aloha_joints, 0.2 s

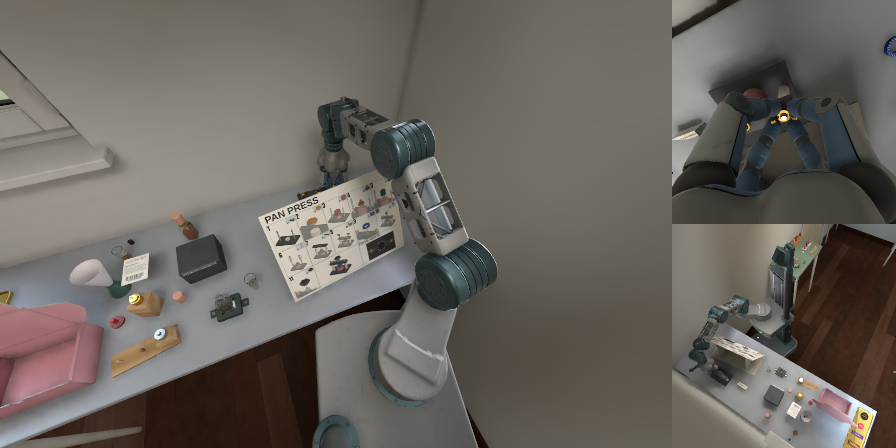R joints 37 -60 48 63 0 68 164, 650 101 917, 0 0 -100, -77 -64 0, 18, tips 0 -18 158, 19 0 158, 0 19 157, -18 0 158. Torso joints 593. Base. Head -6 54. Camera 12 156 1555, 58 -6 -81, -10 -100 0
[0.639, -1.049, 0.844, 1.108, -0.007, 1.191, 2.865, 0.11, 0.000, -0.018, 0.158, 0.019, 0.000, 0.158, 0.000, 0.019, 0.157, -0.018, 0.000, 0.158, 0.593, 0.000, 0.000, 0.000, -0.098, 0.950]

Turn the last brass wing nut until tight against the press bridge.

[0.637, -1.047, 0.845, 1.108, -0.007, 1.191, 2.918, 0.11, 0.000, -0.018, 0.158, 0.018, 0.000, 0.157, 0.000, 0.019, 0.157, -0.017, 0.000, 0.157, 0.593, 0.000, 0.000, 0.000, -0.098, 0.950]
